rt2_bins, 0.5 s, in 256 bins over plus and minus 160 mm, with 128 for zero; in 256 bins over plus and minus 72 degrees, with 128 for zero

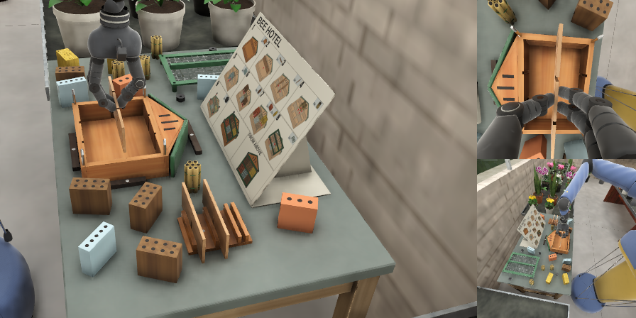R 537 -386 133, -7 -4 -100, -98 16 7, 0, tips 0 -13 175, 15 10 177, -15 9 177. Base. Camera 281 -1409 754, 40 69 -60, 89 -45 7

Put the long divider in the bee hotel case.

0 128 128 120 128 128 129 255 128 128 128 128 128 128 128 128 128 128 128 128
